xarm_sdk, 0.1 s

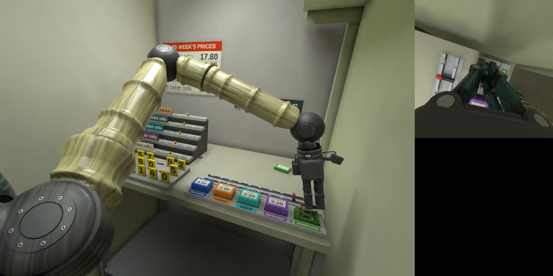R 168 -820 907, -16 -20 -97, -80 60 1, 9. Camera -212 -368 1249, 92 -26 -30, -26 -96 4
arm.set_servo_cartesian([168.4, -819.8, 906.7, 179.7, -15.1, -127.1])
arm.set_gripper_position(69)

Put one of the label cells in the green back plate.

arm.set_servo_cartesian([167.0, -818.9, 902.8, 179.7, -15.1, -128.9])
arm.set_gripper_position(3)
